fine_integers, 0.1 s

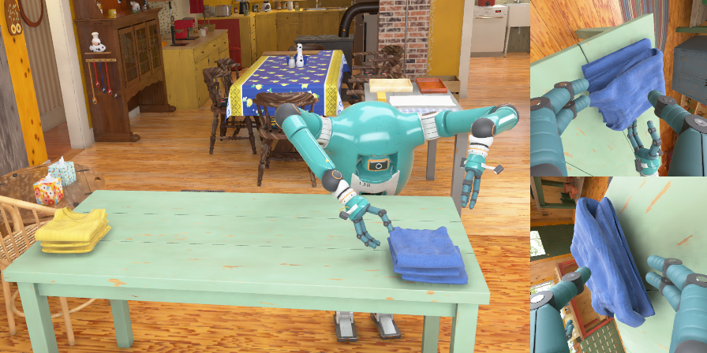R 705 -115 862, 56 57 -60, -40 -44 -80, 68, tips 0 -43 146, 12 42 146, -12 42 147. L 688 151 954, 41 -32 -85, 71 -47 52, 72, tips 0 45 146, 12 -44 147, -12 -44 147. Base. Camera 2243 -514 1661, -94 3 -35, 5 100 -4
70496,-11465,86180,-20900,8282,-4409,6786,0,-4299,14558,1151,4223,14650,-1151,4172,14671,68812,15097,95418,23212,12317,3007,7152,0,4503,14576,1152,-4368,14684,-1151,-4350,14669,0,0,0

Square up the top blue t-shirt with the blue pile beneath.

71686,-11583,85957,-20898,8298,-4427,7038,0,-4438,14558,1152,4340,14649,-1151,4284,14671,68908,14762,97233,23149,13991,3079,7797,0,4846,14576,1152,-4712,14683,-1151,-4692,14667,1,-14,0
